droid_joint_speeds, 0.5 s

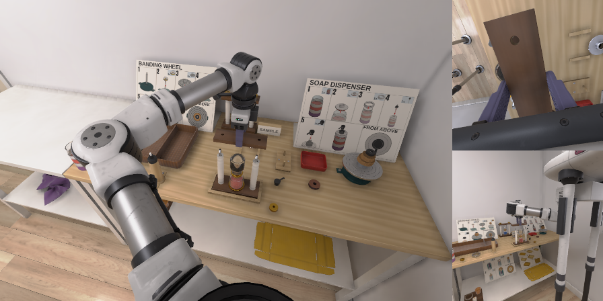R joints -57 98 84 93 81 96 -128, 766 92 220, -1 0 -100, 100 1 -1, 53. Torso joints 665. Base. Head 13 44. Camera 250 19 661, 70 17 -69, 23 -97 0

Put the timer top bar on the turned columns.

[-0.17, -0.03, -0.01, 0.30, -0.01, -0.04, -0.09, 0.61, 0.000, 0.000, 0.000, 0.000, 0.00, 0.00]
